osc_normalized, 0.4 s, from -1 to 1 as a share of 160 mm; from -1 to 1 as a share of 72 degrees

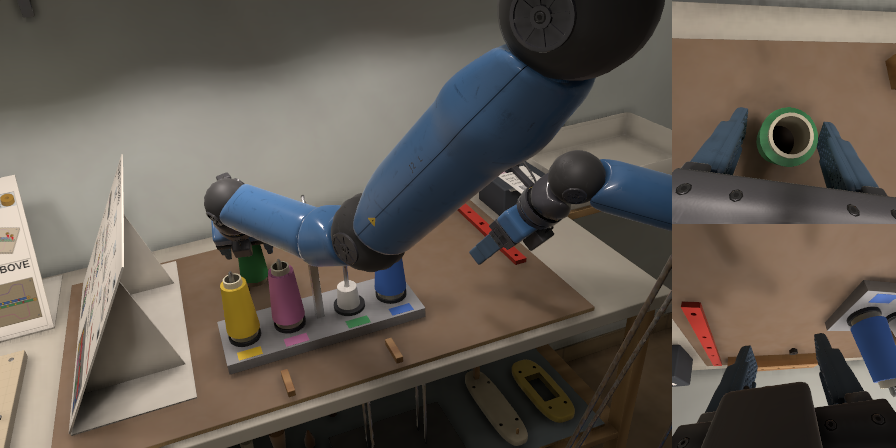R 393 -38 120, 61 7 -79, -11 99 0, 60. L 736 271 83, 55 -28 -79, -45 -89 0, 70. Base. Camera -212 606 694, 75 -43 -51, -54 -83 -10

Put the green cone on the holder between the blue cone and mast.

[0.000, 0.000, 0.000, 0.000, 0.000, 0.000, -0.28, 0.000, -0.002, -0.033, -0.002, 0.002, 0.001, 0.57, 0.000, 0.000, 0.000]
